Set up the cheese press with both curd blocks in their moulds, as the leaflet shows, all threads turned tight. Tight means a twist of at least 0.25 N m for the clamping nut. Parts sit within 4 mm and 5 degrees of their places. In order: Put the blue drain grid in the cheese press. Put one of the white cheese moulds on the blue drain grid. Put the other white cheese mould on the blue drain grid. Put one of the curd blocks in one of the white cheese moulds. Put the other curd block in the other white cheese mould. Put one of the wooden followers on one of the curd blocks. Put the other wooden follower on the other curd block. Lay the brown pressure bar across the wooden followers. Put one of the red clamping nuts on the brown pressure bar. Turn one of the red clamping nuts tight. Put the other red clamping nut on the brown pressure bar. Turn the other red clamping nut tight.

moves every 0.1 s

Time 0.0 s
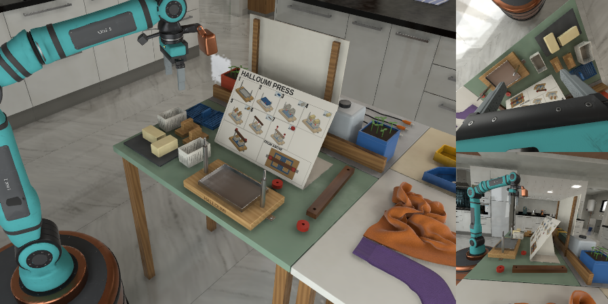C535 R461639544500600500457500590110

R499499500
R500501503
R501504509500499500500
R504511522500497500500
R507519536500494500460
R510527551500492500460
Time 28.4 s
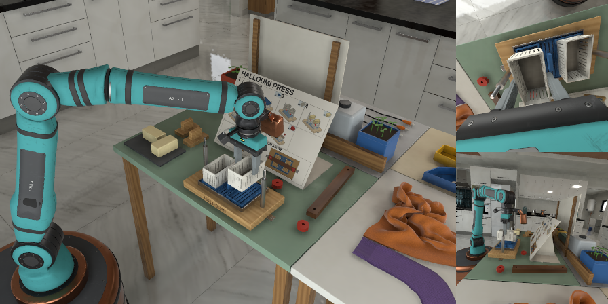C535 R517692497500600500427500568057

R499526499
R499513500
hold
hold
hold
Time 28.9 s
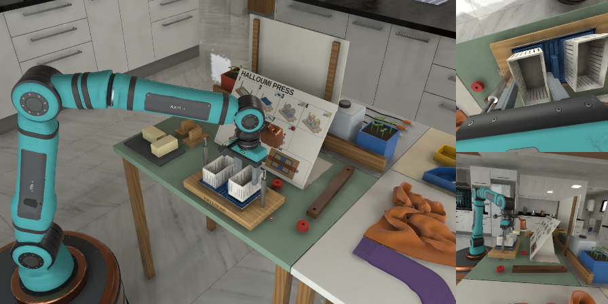C535 R517699497500600500427500568057

hold
hold
hold
R498499502
hold
hold
R498498501
R498498501
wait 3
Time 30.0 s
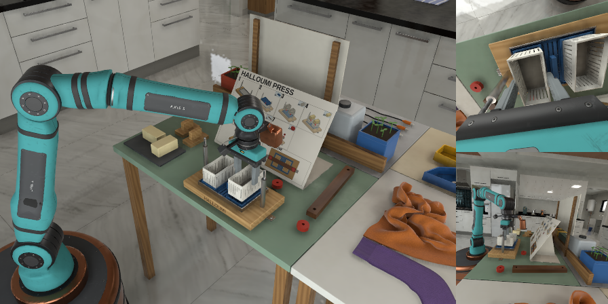C535 R517699497500600500427500568057

R499500501
R499502501
R499505501
R499507500
R499508500
R499508500
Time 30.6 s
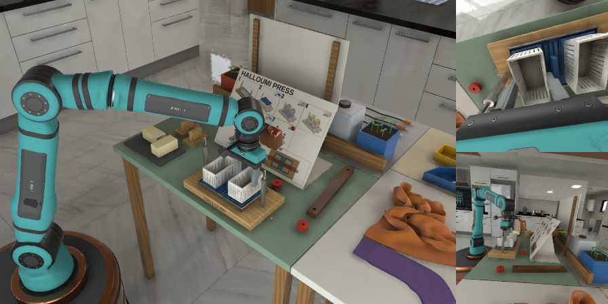C535 R517702497500600500427500568057

hold
hold
hold
hold
R499499500500500500513
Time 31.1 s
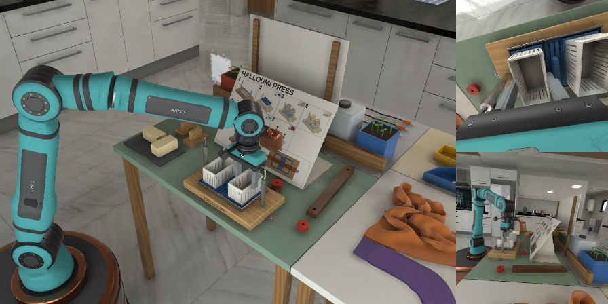C535 R517703497500600500427500568057

hold
hold
hold
R498497501
R498491501
R498481503500501500500
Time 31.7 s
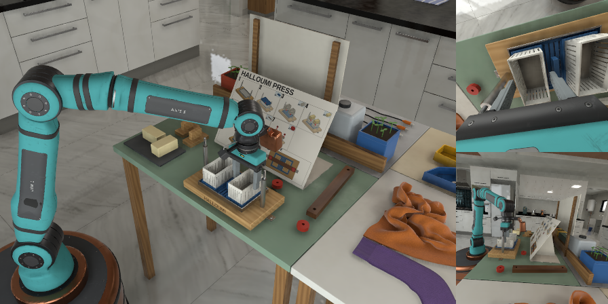C535 R517702497500600500427500568070

R495466510500503500500
R492455521500507500500
R484455539500514500500
R478462556500520500497
R473476569500524500500
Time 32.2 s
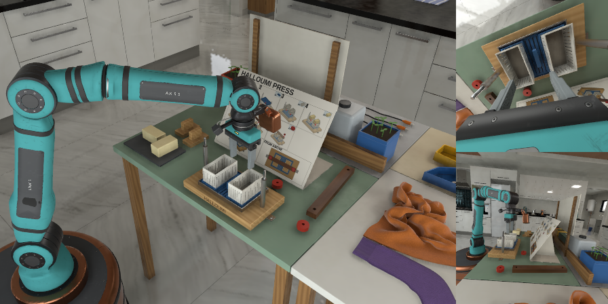C535 R513689506500600500435500576070

R471488576500526500500
R469498579500528500500
R467504579501528500500
R464507577501529500500
R459509575501529500500
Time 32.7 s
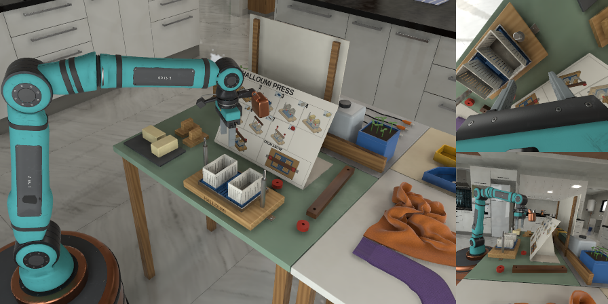C535 R501688538500600500470500595067

R454509571501530500500
R448509567501530500500
R442509561501530500500
R437509555500530500500
R432508549500530500500
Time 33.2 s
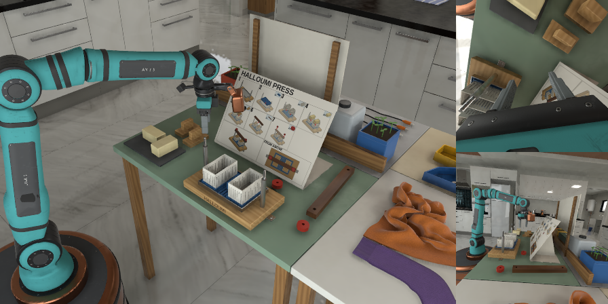C535 R481692562500600500509500600067

R428508543500530500500
R424509538501529500500
R422510534501528500500
R421511531501528501500
R422513530501528501500
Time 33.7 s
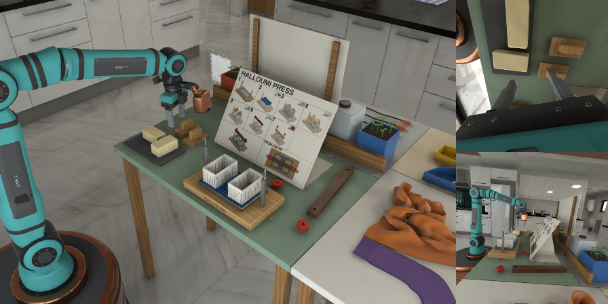C535 R452696577501600500546500589067

R426518528501526501500
R433523525501523501500
R451525517500517501500
R469523510
R485517504500505500500
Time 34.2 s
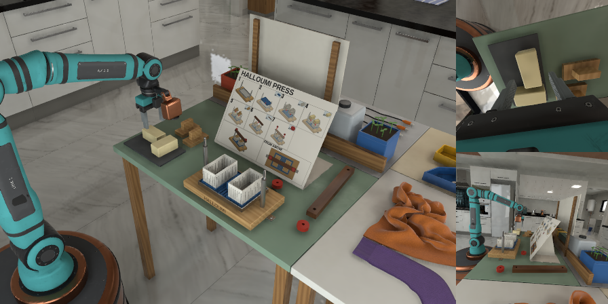C535 R432704585500600500566500575067

R494510501
R497504500501501500500
hold
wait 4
R500499499
R500499498
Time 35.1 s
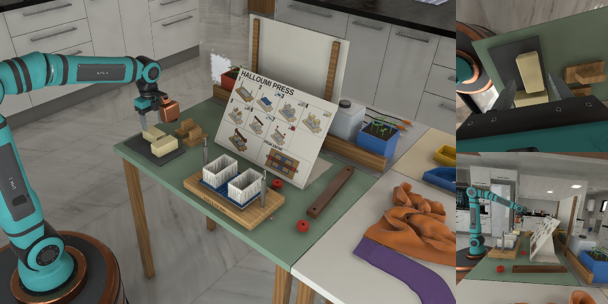C535 R431707585500600500568500574067

hold
R500499498
hold
hold
R499505499
R499511498
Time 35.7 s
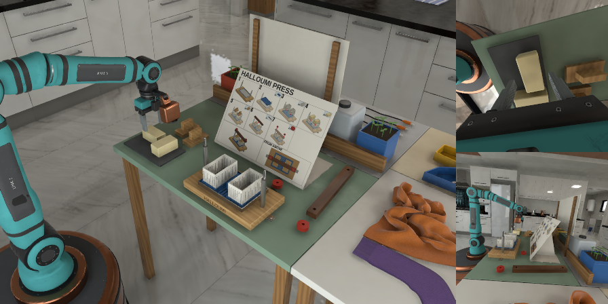C535 R431707585500600500568500574067

R499516498
R499517499
R499513499
R499508499500500500495
hold
